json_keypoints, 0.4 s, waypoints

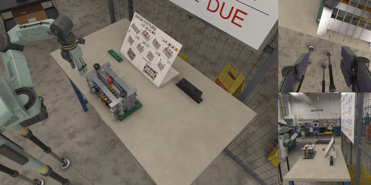R 514 47 249, 0 0 -100, 28 -96 0, 60. Base. Camera 328 -658 958, 37 45 -81, 77 -64 0
{"arm": {"points": [514.1, 47.3, 369.0, 502.6, 85.3, 249.0, 525.1, 9.1, 249.0]}, "base": [0.0, 0.0, 0.000]}

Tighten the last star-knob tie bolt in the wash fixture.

{"done": true}
